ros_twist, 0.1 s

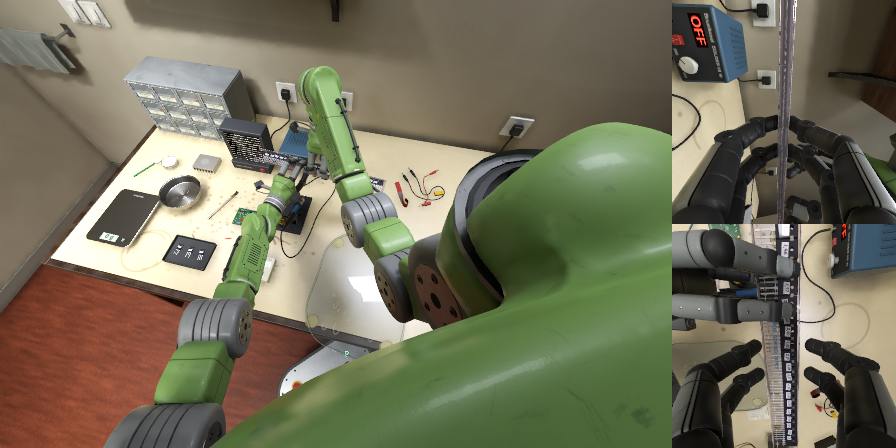R 574 -293 227, 0 0 -100, 64 -76 0, 47, tips 18 -32 147, 18 31 146, -18 31 146, -18 -32 146. L 634 -246 211, 57 -82 0, 0 0 100, 1, tips 18 8 145, 18 -9 146, -18 -9 146, -18 8 145. Head -32 60. Camera 91 -37 842, 42 -26 -87, -52 -85 0

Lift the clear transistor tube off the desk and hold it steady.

right_twist: {linear: {x: 0.000, y: 0.000, z: 0.000}, angular: {x: 0.00, y: 0.00, z: 0.00}}
right_gripper: {position: 0.053}
right_thumb: {thumb_x: 0.000, thumb_y: 0.000, thumb_z: 0.000}
right_index: {index_x: 0.000, index_y: -0.020, index_z: -0.001}
right_middle: {middle_x: 0.000, middle_y: -0.014, middle_z: 0.004}
right_ring: {ring_x: 0.000, ring_y: 0.013, ring_z: 0.006}
left_twist: {linear: {x: 0.000, y: 0.000, z: 0.000}, angular: {x: 0.00, y: 0.00, z: 0.00}}
left_gripper: {position: 0.000}
left_thumb: {thumb_x: 0.000, thumb_y: 0.000, thumb_z: 0.000}
left_index: {index_x: 0.000, index_y: 0.000, index_z: 0.000}
left_middle: {middle_x: 0.000, middle_y: 0.000, middle_z: 0.000}
left_ring: {ring_x: 0.000, ring_y: 0.000, ring_z: 0.000}
head: {pan: 0.00, tilt: 0.00}
